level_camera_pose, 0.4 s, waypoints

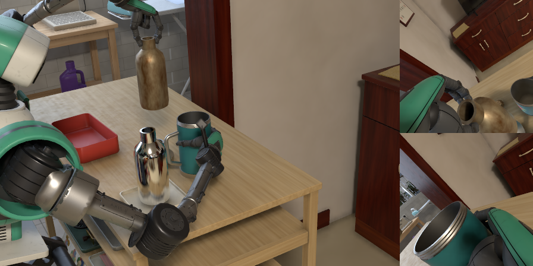R -58 719 1502, -62 21 75, 77 -1 64, 96, tips 16 -10 123, 22 106 124, 5 101 127, -11 101 122, -28 99 105. L -178 431 1574, 0 100 0, -83 0 -56, 34, tips 15 -22 124, 24 -71 125, 6 -71 125, -10 -43 56, -22 -42 51. Base. Camera 834, -3 42 90, 100 6 0
R486680626438521575577499564096t500500500i500500500m500500500r500500500l500500500 L455608644500600500417500444034t500500500i500500500m500500500r500500500l500500500 B500500500

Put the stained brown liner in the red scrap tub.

R486681626438521575577500564084t496529502i499474505m500487500r500493501l500501500 L425617662499600500416499446019t502476493i498513497m500512496l501501501
